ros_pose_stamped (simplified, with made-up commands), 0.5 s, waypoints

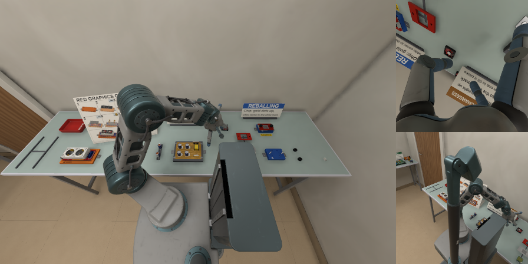R -161 -438 140, -22 -47 -86, 93 -36 -4, 62, tips 0 -41 157, 124 0 138, 0 40 158, -124 0 138. Base. Head -90 52. Camera -60 88 746, 0 -62 -79, -100 0 0
pose: {position: {x: -0.1613, y: -0.4383, z: 0.1399}, orientation: {x: 0.791, y: 0.550, z: -0.232, w: 0.135}}
gripper: {position: 0.0619}
thumb: {thumb_x: 0.0000, thumb_y: -0.0406, thumb_z: 0.1574}
index: {index_x: 0.1238, index_y: 0.0000, index_z: 0.1382}
middle: {middle_x: 0.0000, middle_y: 0.0403, middle_z: 0.1576}
ring: {ring_x: -0.1238, ring_y: 0.0000, ring_z: 0.1384}
base: {forward: 0.0000, left: 0.0000, turn_left: 0.000}
head: {pan: -1.571, tilt: 0.907}

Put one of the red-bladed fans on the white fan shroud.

pose: {position: {x: -0.2579, y: -0.5343, z: 0.0604}, orientation: {x: 0.727, y: 0.687, z: -0.005, w: 0.002}}
gripper: {position: 0.0620}
index: {index_x: 0.1245, index_y: 0.0000, index_z: 0.1381}
middle: {middle_x: 0.0000, middle_y: 0.0404, middle_z: 0.1575}
ring: {ring_x: -0.1239, ring_y: 0.0000, ring_z: 0.1385}
base: {forward: -0.0001, left: 0.0000, turn_left: 0.000}
